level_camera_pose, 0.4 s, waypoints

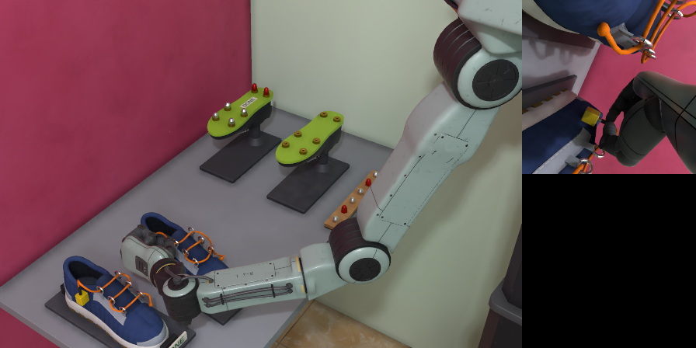R -240 1005 1087, 16 21 97, -99 -1 16, 0, tips 22 46 129, 25 65 131, 8 55 76, -14 52 67. Base. Camera 1928, 0 61 79, 100 1 0
R440751522516521597401499516000t500500500i500500500m500500500r500500500 B500500500

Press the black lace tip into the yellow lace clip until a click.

R440752522515521597401499516000t502516491i504485490r500499501
